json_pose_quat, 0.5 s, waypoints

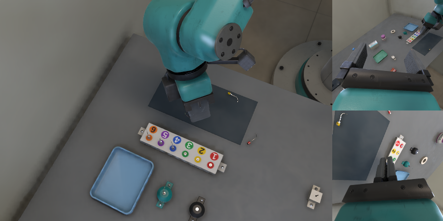R 812 6 86, 6 45 -89, 29 85 45, 4. L 559 247 293, 97 -7 -24, -17 -89 -42, 94. Camera 968 188 656, -17 -35 -92, -83 55 -6
{"right": {"position": [0.812, 0.006, 0.086], "rotation": [0.005, -0.148, -0.961, -0.235], "gripper": 0.004}, "left": {"position": [0.559, 0.247, 0.293], "rotation": [0.117, -0.762, 0.203, -0.603], "gripper": 0.094}}

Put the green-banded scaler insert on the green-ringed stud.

{"right": {"position": [0.829, 0.019, 0.075], "rotation": [-0.123, 0.176, -0.973, -0.082], "gripper": 0.000}, "left": {"position": [0.559, 0.246, 0.293]}}
